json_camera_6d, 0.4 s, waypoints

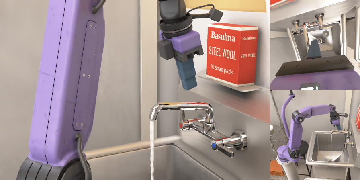R 121 -16 833, 26 86 44, 39 32 -86, 0. Camera 1361, -1 -97 -25
{"arm": {"position": [0.121, -0.016, 0.833], "rotation": [0.884, -0.395, 0.250, 0.389, 0.324, -0.862], "gripper": 0.000}}

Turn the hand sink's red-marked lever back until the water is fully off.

{"arm": {"position": [0.130, -0.007, 0.929], "rotation": [0.872, -0.429, 0.236, 0.399, 0.341, -0.851], "gripper": 0.000}}
